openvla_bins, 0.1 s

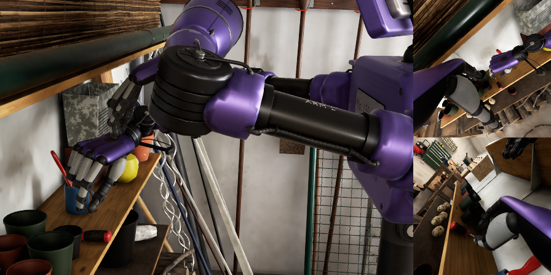R -352 194 1444, -39 92 -10, -31 -23 -92, 21, tips 26 49 218, 32 115 219, 6 76 130, -17 70 115, -38 68 104. L -131 -24 1300, -3 97 25, 100 5 -6, 168, tips 26 18 216, 37 -182 218, 7 -183 219, -22 -184 213, -49 -181 180. Camera 657, 3 -97 -25

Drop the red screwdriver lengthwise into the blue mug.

128 131 124 139 119 127 32 128 128 128 130 128 128 128 128 128 128 128 128 128 128 128 128 128 128 128 128 128 255 128 128 128 128 128 128 128 128 128 128 128 128 128 128 128
